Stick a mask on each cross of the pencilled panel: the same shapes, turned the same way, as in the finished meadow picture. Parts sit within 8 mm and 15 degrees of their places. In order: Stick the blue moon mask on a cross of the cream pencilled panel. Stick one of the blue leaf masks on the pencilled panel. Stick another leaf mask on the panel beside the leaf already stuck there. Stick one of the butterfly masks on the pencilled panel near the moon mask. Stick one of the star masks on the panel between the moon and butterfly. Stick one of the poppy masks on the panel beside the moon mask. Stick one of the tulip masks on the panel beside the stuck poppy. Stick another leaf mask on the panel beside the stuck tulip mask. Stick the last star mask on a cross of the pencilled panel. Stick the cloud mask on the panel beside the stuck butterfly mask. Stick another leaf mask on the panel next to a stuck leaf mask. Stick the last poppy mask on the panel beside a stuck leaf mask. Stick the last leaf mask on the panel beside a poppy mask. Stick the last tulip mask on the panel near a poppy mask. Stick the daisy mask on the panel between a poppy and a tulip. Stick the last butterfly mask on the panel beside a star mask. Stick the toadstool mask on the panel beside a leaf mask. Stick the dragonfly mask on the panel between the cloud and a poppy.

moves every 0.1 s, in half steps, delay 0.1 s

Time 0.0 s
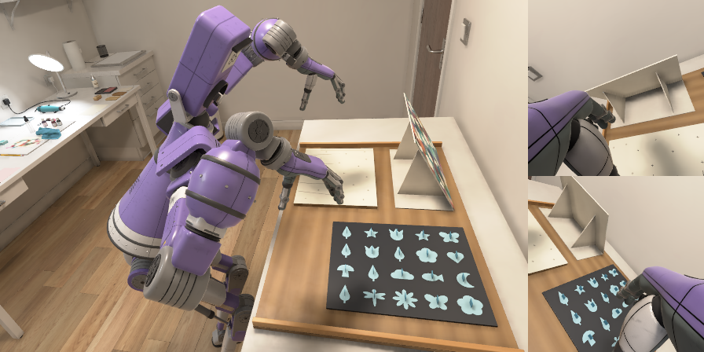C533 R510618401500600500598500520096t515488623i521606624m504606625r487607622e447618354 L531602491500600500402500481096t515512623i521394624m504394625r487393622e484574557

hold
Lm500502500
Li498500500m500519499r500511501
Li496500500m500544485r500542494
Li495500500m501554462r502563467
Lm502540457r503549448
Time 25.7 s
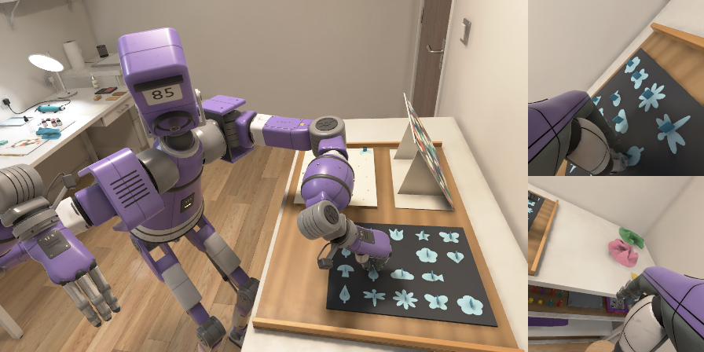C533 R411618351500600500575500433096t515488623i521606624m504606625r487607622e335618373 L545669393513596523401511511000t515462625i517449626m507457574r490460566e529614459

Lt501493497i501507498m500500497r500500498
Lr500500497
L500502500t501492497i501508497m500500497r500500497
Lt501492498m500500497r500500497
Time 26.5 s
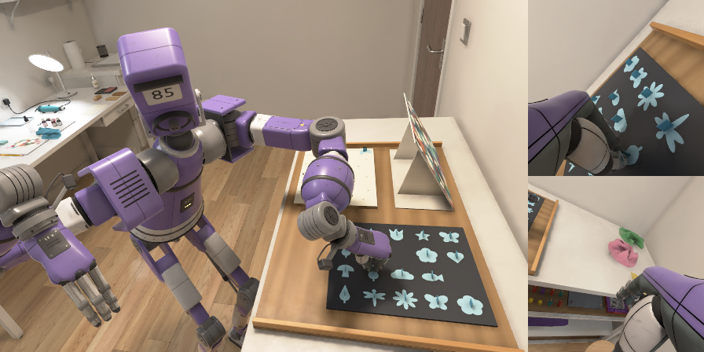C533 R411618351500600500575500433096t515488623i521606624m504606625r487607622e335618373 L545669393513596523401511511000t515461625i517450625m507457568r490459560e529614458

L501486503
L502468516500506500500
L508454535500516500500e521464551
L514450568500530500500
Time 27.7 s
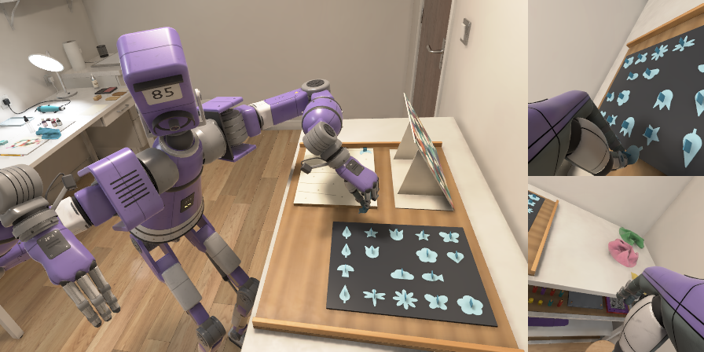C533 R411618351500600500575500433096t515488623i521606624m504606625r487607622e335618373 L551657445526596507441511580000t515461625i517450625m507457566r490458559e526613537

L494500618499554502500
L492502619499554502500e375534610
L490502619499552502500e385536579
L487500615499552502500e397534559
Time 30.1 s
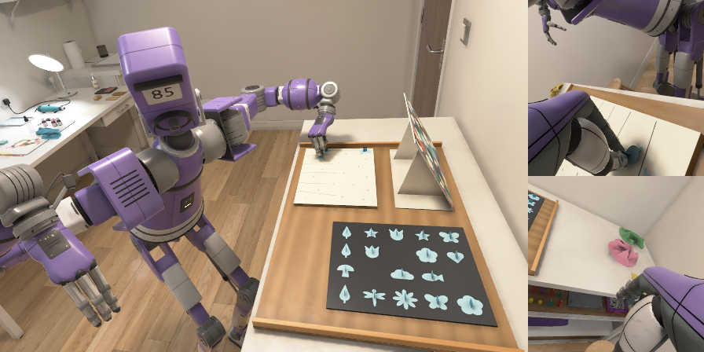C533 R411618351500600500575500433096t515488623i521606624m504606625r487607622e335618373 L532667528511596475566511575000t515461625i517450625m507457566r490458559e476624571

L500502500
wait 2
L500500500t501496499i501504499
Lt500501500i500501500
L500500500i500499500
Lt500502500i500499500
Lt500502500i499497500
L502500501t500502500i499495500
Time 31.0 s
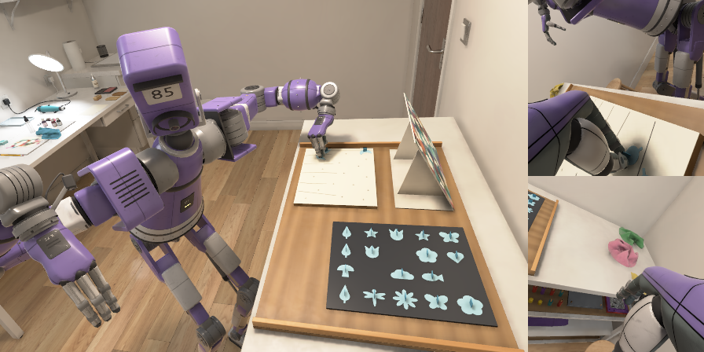C533 R411618351500600500575500433096t515488623i521606624m504606625r487607622e335618373 L532667528511596476566511575000t514464625i517450625m507457566r490458559e476624571

L502494501t500507499i498486499m500500503r500501503
L502486501t500505500i498483498m500500505r500501505
L500472500t501503500i499488498m500500506r500501505
L500460496500498500500i500497500m500500502r500500504
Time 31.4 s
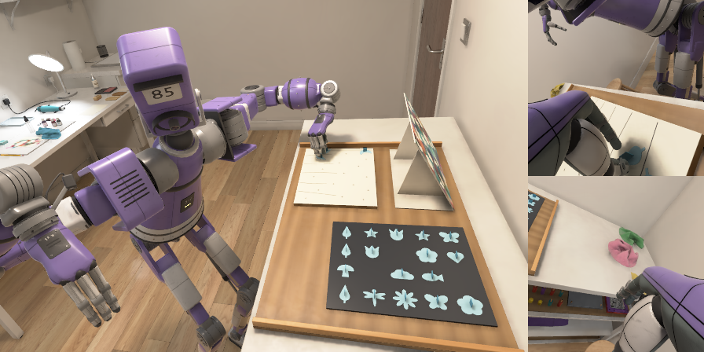C533 R411618351500600500575500433096t515488623i521606624m504606625r487607622e335618373 L533665528512596476566511575007t514469624i515437624m507457570r490460563e476624571

L507462472502488501500m500500502r500500502
L514472448503478503500i500503501m499500502
L523482414504468506500
L528490391504458506500e527494496
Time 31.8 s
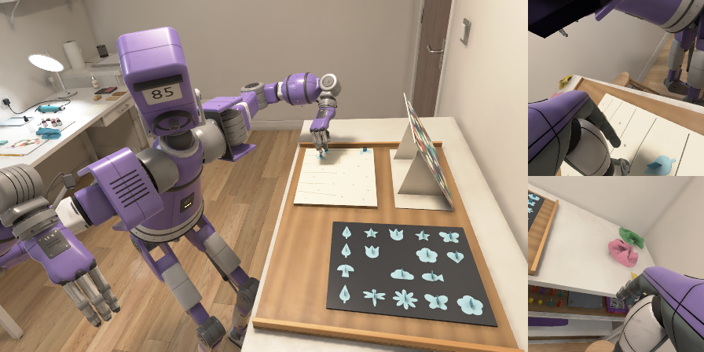C533 R411618351500600499575500433096t515488623i521606624m504606625r487607622e335618373 L535658518513597480553510584007t515469624i515436625m506457573r490460565e478621571

L532494379504452506500m500500501e538494491
L533498378503450508500
L533500378503452508500
L534502376502452507500
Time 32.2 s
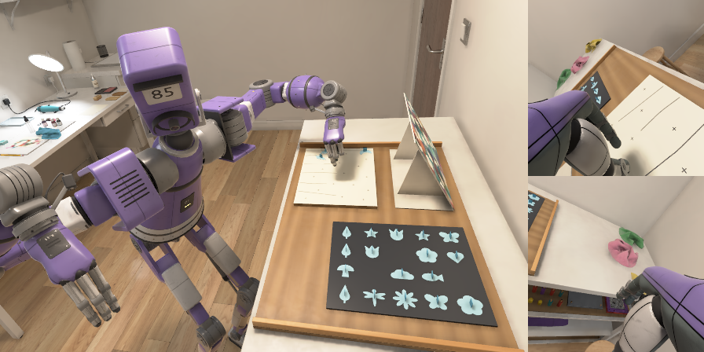C533 R411618351500600499575500433096t515488623i521606624m504606625r487607622e335618373 L542657492513599489521509597007t515469625i515437625m506457574r490460565e489618567

L534500376500450506500
L532500379500450506500
L533500378499452508500
L536500376499452508500
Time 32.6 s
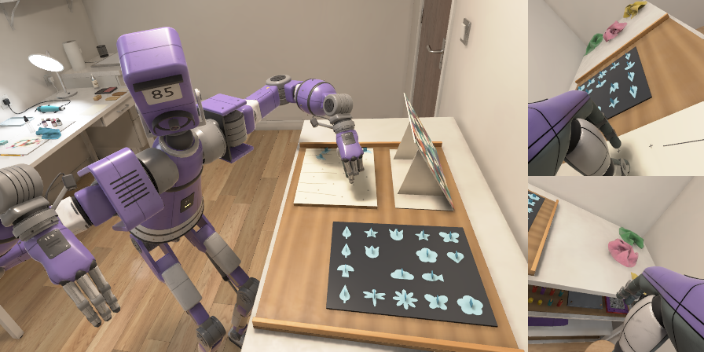C533 R411618351500600499575500433096t515488623i521606624m504606625r487607622e335618373 L548657469510599493488508599007t515469625i515437625m506457574r490460565e502615561

L536500376498450506500
L535502378498450506500
L534500380496450505500e582502395
L536500381496450505500e573496385
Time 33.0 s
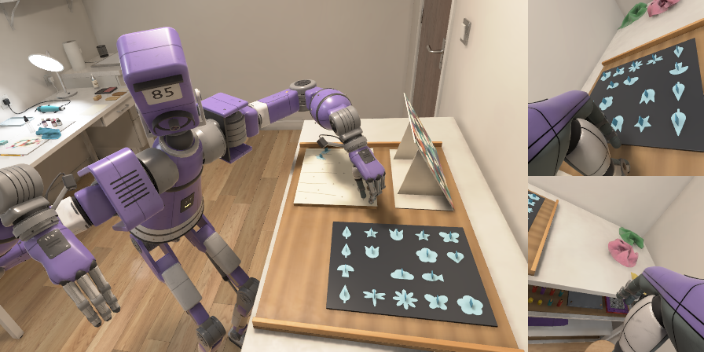C533 R411618351500600499575500433096t515488623i521606624m504606625r487607622e335618373 L555657440505600495450507586007t515469625i515437625m506457574r490460565e526615537

L537498377496450505500
L536500381496450505500
L535500378494450504500
L535500378494448504500
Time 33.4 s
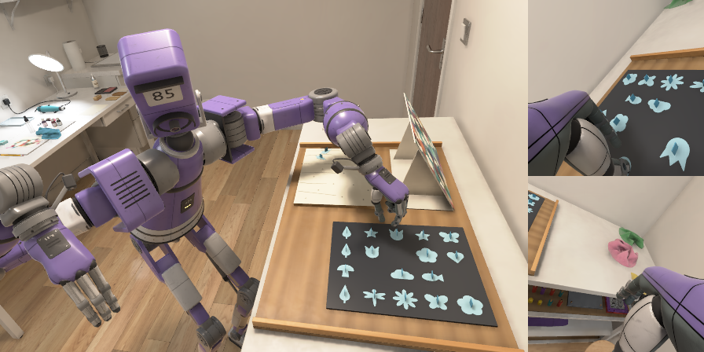C533 R411618351500600499575500433096t515488623i521606624m504606625r487607622e336618372 L562657417502600493425506566007t515469625i515437625m506457574r490460565e535615516

L536500381492450503500
L535502378493450502500e495498350
L534504380493450502500e478496347
L532504386494452500500e462498345
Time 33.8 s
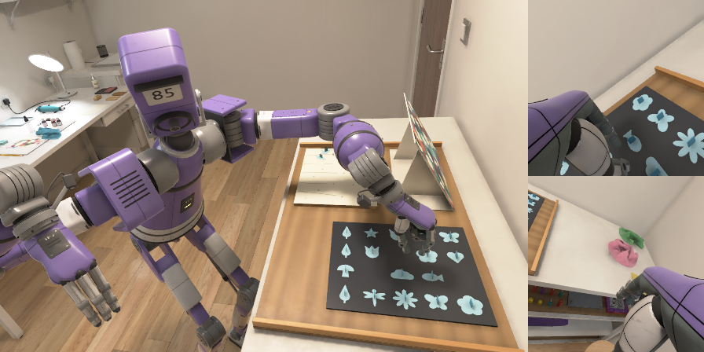C533 R411618351500600499575500433096t515488623i521606624m504606625r487607622e335618373 L569657388501599488405505530007t515469625i515437625m506457574r490460565e536615477

L527508405494460500500e455502368
L520510428494468498500
L513508462497482497500
hold
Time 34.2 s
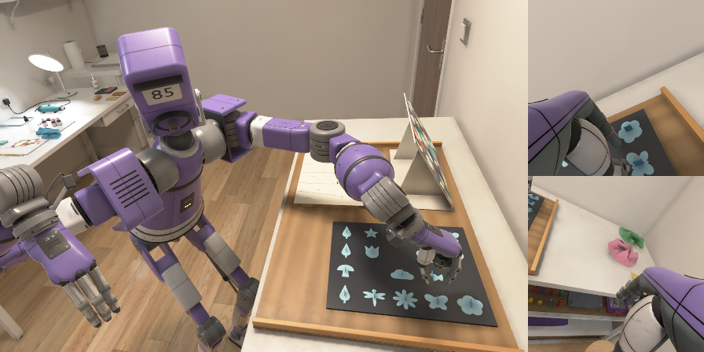C533 R411618351500600500575500433096t515488623i521606624m504606625r487607622e335618373 L573659371504599485400505508007t515469625i515437625m506457574r490460565e527616455

L506500502
hold
hold
L500522496t500497500i500503500
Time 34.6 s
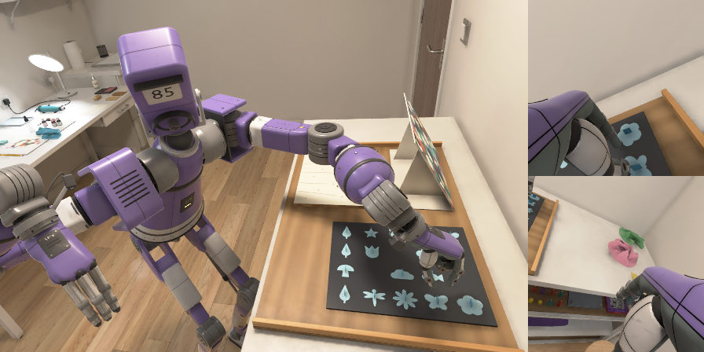C533 R411618351500600500575500433096t515488623i521606624m504606625r487607622e335618373 L574659372505599485400506508007t515469625i515437625m506457574r490460565e527616455

L498544493t500495500i500505500
L498548493t500495500
L500536496t500495500i501505500
L501520498t500495500i501505500
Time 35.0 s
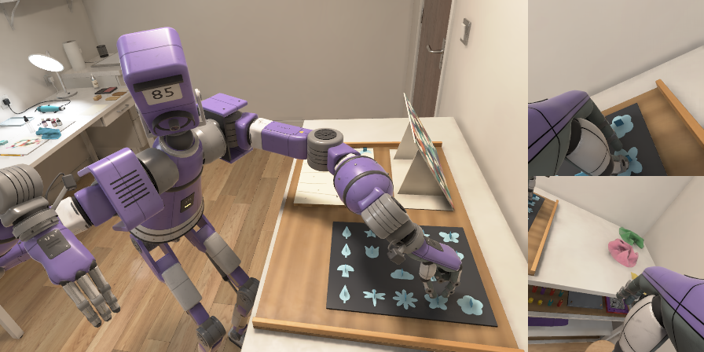C533 R411618351500600500575500433096t515488623i521606624m504606625r487607622e335618373 L574668370505599485400506508000t515464625i516442626m506457574r490460565e526620453

L500512500t500495500i501505500
Lt500500499i501505500
Lt500496499i500503499
Lt500493498i500505498m500500497r500500498
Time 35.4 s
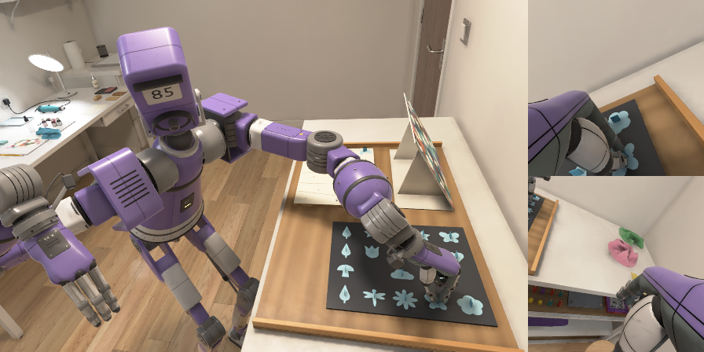C533 R411618351500600500575500433096t515488623i521606624m504606625r487607622e335618373 L573669370505599485400506508000t515462624i517447626m506457574r490460565e526621453

Lt500494498i500504497r500500497
Lt501491498i501505499m500500497r500500497
Lm500500497r500500497
Li501507498m500500497r500500497
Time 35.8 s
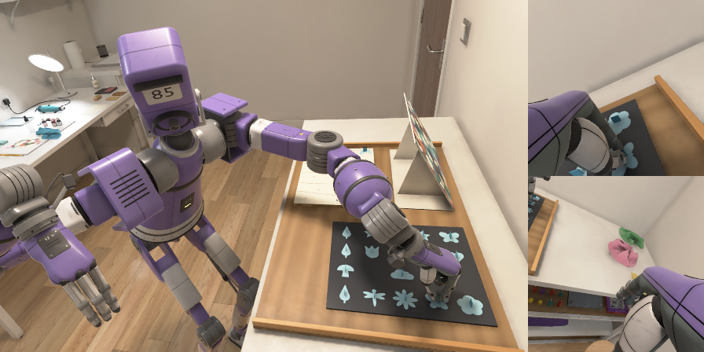C533 R411618351500600500575500433096t515488623i521606624m504606625r487607622e335618373 L574669370505599485400506508000t515459624i516447626m506457571r490460562e526621453

Lt500494498i501508497m500500497
L500494500r500499498
L499484502m500499498
L496468516t501493498r500499499
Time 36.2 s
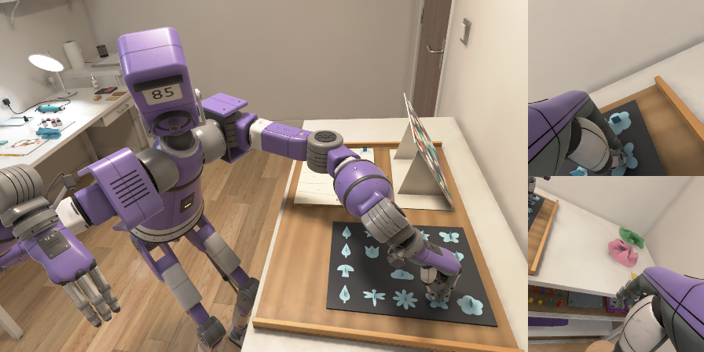C533 R411618351500600500575500433096t515488623i521606624m504606625r487607622e335618373 L573668370505599485400506508000t515459624i516447626m506457567r490459559e526620453

L491454533499502502500
L485452565499506502500e541472583
L481458591500510500500
L478476610502514501500
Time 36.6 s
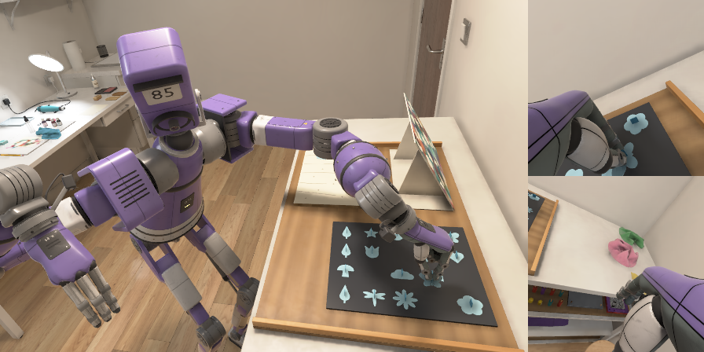C533 R411618351500600500575500433096t515488623i521606624m504606625r487607622e335618373 L571659380505599484401506511000t515459624i516447626m506456566r490458559e532617463

L478490616502516501500
L477502618501516503500
L480502621501518503500e504498637
L483502620501520503500e491494638
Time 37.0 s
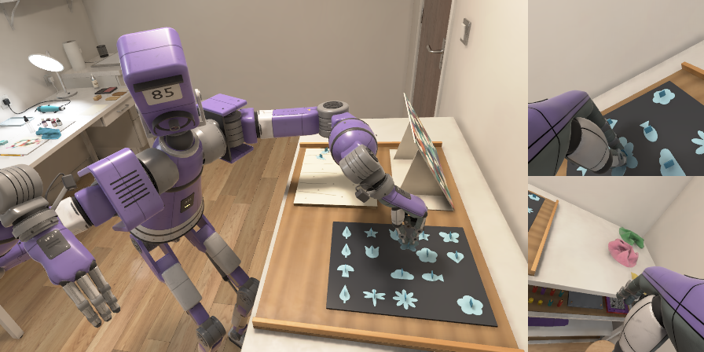C533 R411618351500600500575500433096t515488623i521606624m504606625r487607622e335618373 L566657408503599484403507524000t515459624i516447626m506456566r490458559e538616498

L484502618501522503500
L485502621501524503500
L488500618500524500500
L490500619500524500500
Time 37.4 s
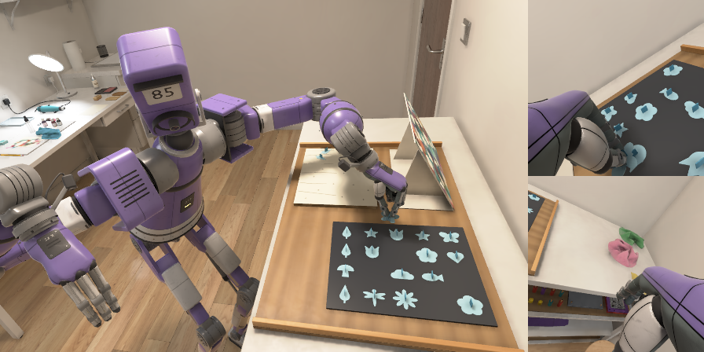C533 R411618351500600500575500433096t515488623i521606624m504606625r487607622e335618373 L563657434500599484408507539000t515459624i516447626m506456566r490458559e531616527

L490500623501526503500
L493500622501530503500
L494500620499532502500
L497500617499532502500
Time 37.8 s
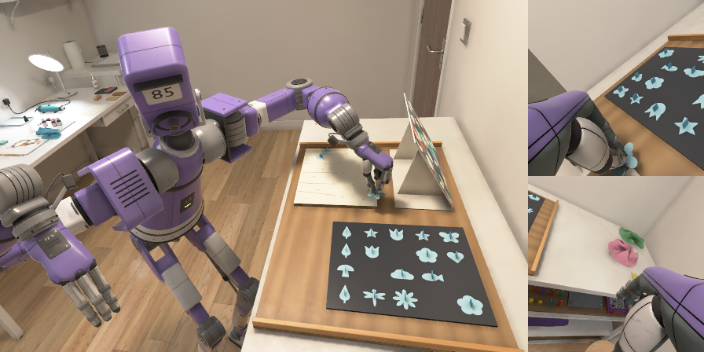C533 R411618351500600500575500433096t515488623i521606624m504606625r487607622e335618373 L561657460496599485419506558000t515459624i516447626m506456566r490458559e514615551

L499500618500532500500e419500565
L502500621500534500500e423508554
L503500617500536500500
L504500620502538501500
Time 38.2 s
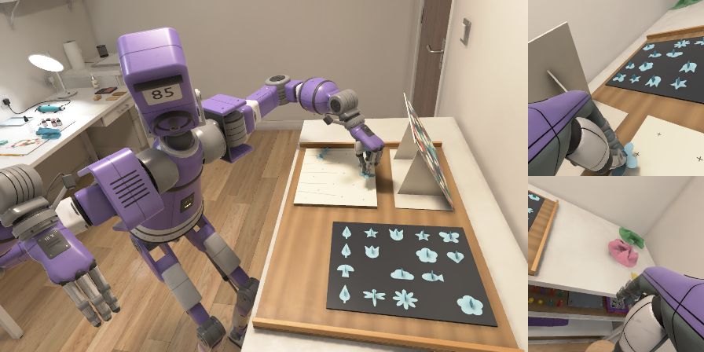C533 R411618351500600500575500433096t515488623i521606624m504606625r487607622e335618373 L562657486493599486435506576000t515459624i516447626m506456566r490458559e498615563

L505500614502538501500
L506500595500534500500
L504500572500528500500
L501500537
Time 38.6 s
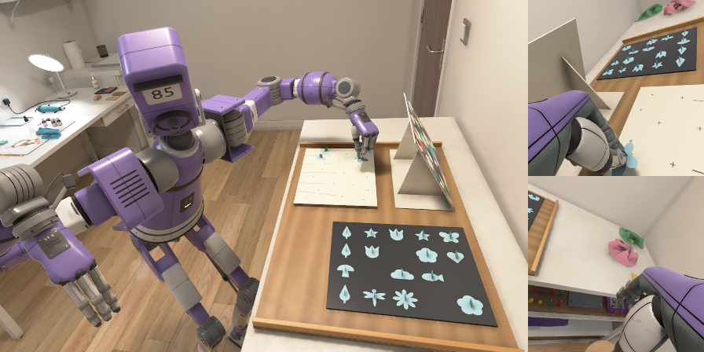C533 R411618351500600500575500433096t515488623i521606624m504606625r487607622e335618373 L563657506490599488455506589000t515459624i516447626m506456566r490458559e493616566

hold
L500500500
hold
L500504500
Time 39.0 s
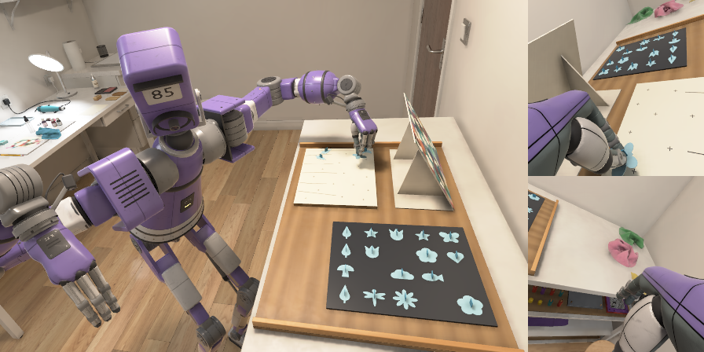C533 R411618351500600500575500433096t515488623i521606624m504606625r487607622e335618373 L563657508489599488456506590000t515459624i516447626m506456566r490458559e493616566

L500524500
L499546502500496500500e497512503
L501546503e495512502
L501536503
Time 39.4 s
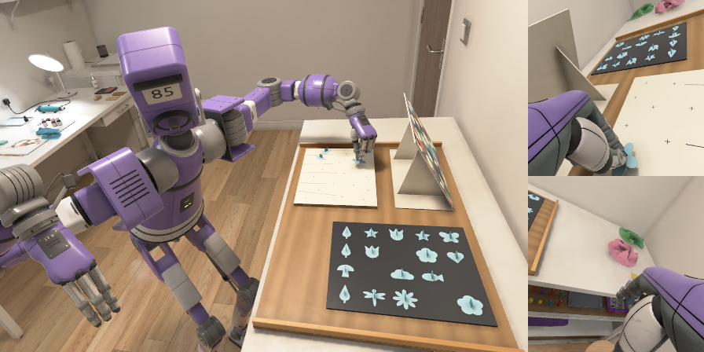C533 R411618351500600500575500433096t515488623i521606624m504606625r487607622e335617373 L563663508489599488455506589000t515459624i516447626m506456566r490458559e493617566

L499524502
L500514500
hold
L500502500
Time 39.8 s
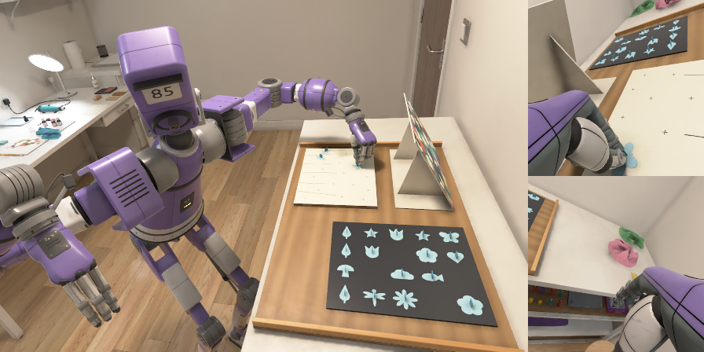C533 R411618351500600500575500433096t515488623i521606624m504606625r487607622e335617373 L563668508489599488455506589000t515459624i516447626m506456566r490458559e492618566

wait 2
L500500500t500496499i500503499
L500498500t500501500i500501500
Li500499500
Lt500502500i500499500
Lt500502500i500498500
L500498500t500503500i499497500
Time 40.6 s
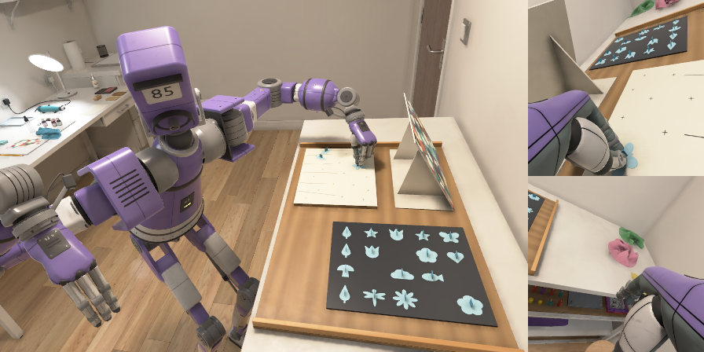C533 R411618351500600500575500433096t515488623i521606624m504606625r487607622e335617373 L563667508489599488455506589000t515461625i516445626m506456566r490458559e492618566

L500494500t500508500i499492500m500500502r500501503
L500486500m500502504r500501505
L500472500m500501504r500501505
L498460495500498500500m500501504r500500504
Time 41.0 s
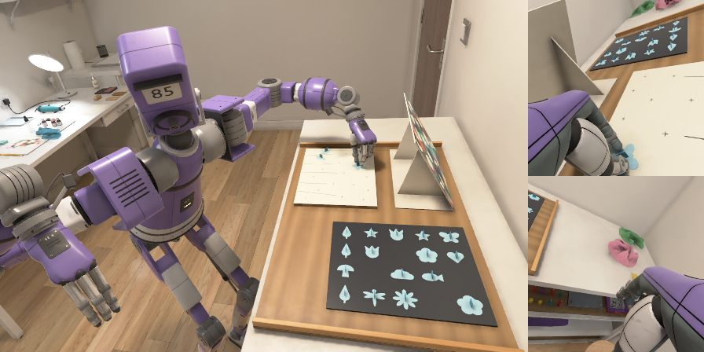C533 R411618351500600500575500433096t515488623i521606624m504606625r487607622e335617373 L563665508489599488455506589005t514468625i515439626m506457569r490459563e492618566

L488460476500488500500
L478466453503478499500m500500502
L473480421504464495500m500499502
L474492395505454493500i500500499e505482498
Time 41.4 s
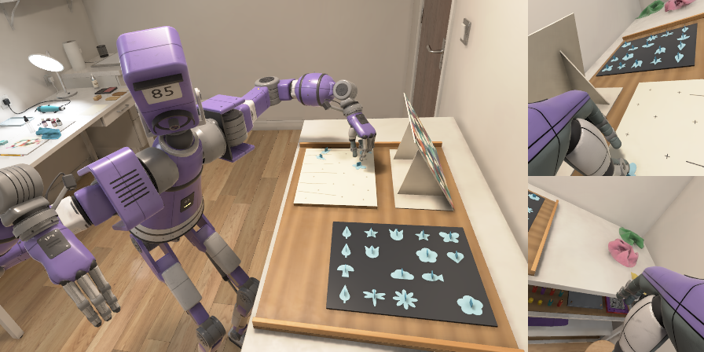C533 R411618351500600500575500433096t515488623i521606624m504606625r487607622e335617373 L560657502492599489445505583007t515469625i515437626m506457573r490459565e490615567

L487498379502452494500e542484480
L504500375501454496500e580496461
L519500374503454497500
L533498378504458495500
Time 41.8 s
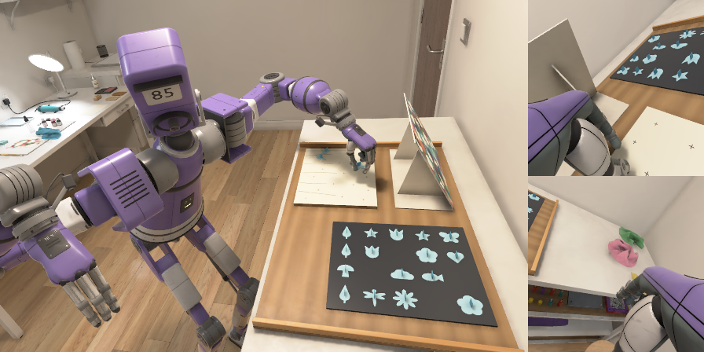C533 R411618351500600499575500433096t515488623i521606624m504606625r487607622e335618373 L558657476499600490420505560007t515469625i516438625m506456574r490459565e505614558

L540500381504460495500
L547500381504462495500
L554500384504464495500e595514363
L559502388503468497500e575506360
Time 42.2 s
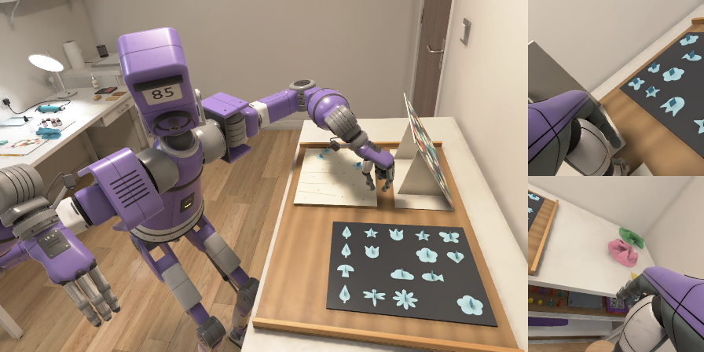C533 R411618351500600499575500433096t515488623i521606624m504606625r487607622e335618373 L567657450504600493407506535007t515469625i516438625m506456574r490459565e529617532

L563502389503470497500e557506359
L564506392503470497500e542506355
L556508412503476497500e524504378
L545510434503482497500e511502406
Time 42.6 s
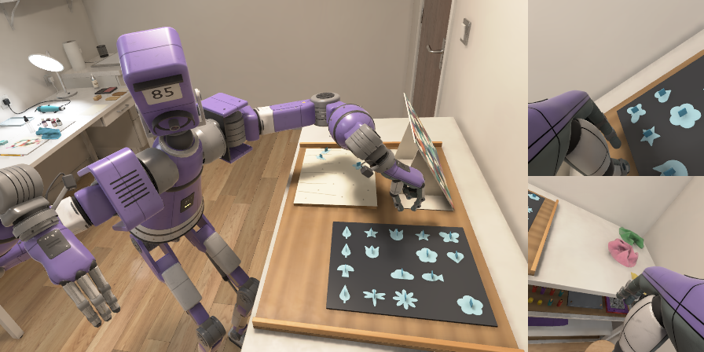C533 R411618351500600499575500433096t515488623i521606624m504606625r487607622e335617373 L580658426507600497401507515007t515469625i516437625m506456574r490459565e538618503

L526508467e505500450
L510502491500496500500
hold
hold
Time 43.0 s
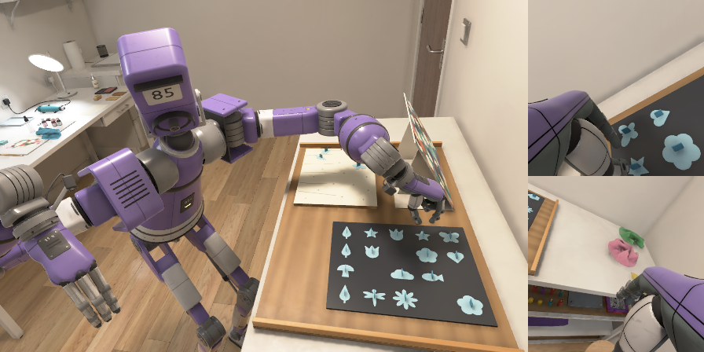C533 R411618351500600500575500433096t515488623i521606624m504606625r487607622e335618373 L584659420507600498401507508007t515469625i516437625m506456574r490459565e538618496

L504526501t501497500i500501501
L504548501t500494500i500504501
L504550501i500505500
L502536501t500494500i501507500
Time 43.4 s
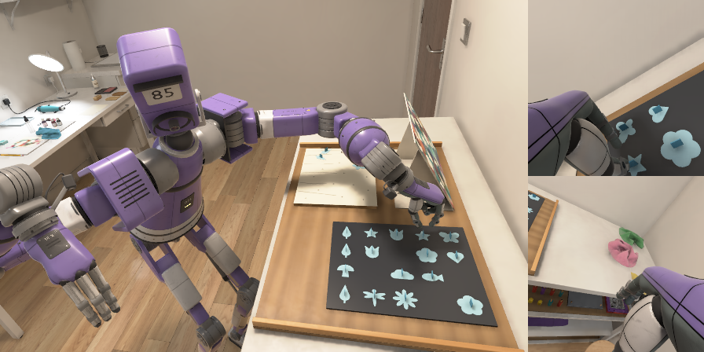C533 R411618351500600500575500433096t515488623i521606624m504606625r487607622e335618373 L585664420507600499401507508004t515466625i515438626m506456574r490459565e538620497

L500520500501500498500t500495500i501507500
L500512500t500500499i501507500
L500506500t501496498i501504498
Lt501493497i501505497m500500497r500500498
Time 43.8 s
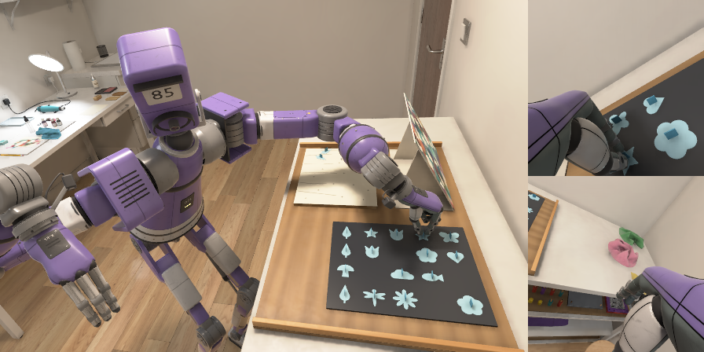C533 R410618351500600500575500433096t515488623i521606624m504606625r487607622e335618373 L585669420508600499401508508000t515463625i517448626m506456574r490459565e538622497

Lt501493498i500502498r500500497
Lt500496499i500504499m500500497
Lm500500497r500500497
Li501505498m500500497r500500497
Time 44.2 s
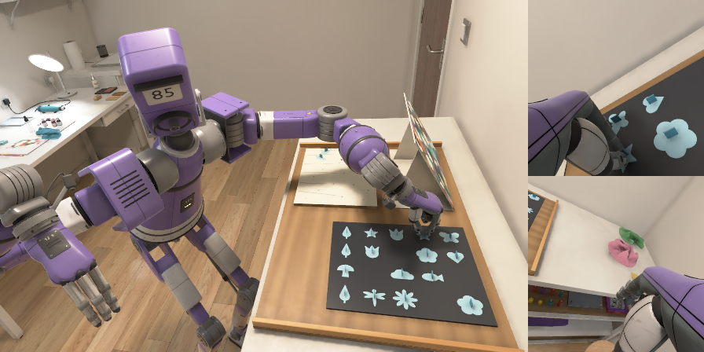C533 R411618351500600500575500433096t515488623i521606624m504606625r487607622e335618373 L585669420508600499401508508000t515460624i517448625m506456571r490459563e538622497

Lt501496499m500500497
Lm500500497r500499498
L500494500t501495499
L499484504500502500500r500499499
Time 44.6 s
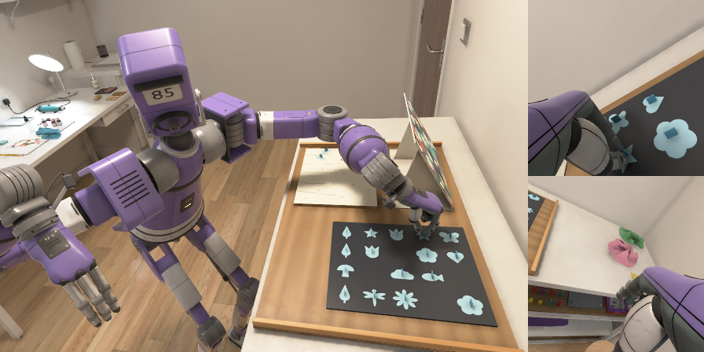C533 R411618351500600500575500433096t515488623i521606624m504606625r487607622e335618373 L585669420508600499401508508000t515460624i517448624m506456567r490459559e538622497

L486470518500510500500
L474460539500520500500
L458454567499534502500e485476604
L445454590499546502500e470476632
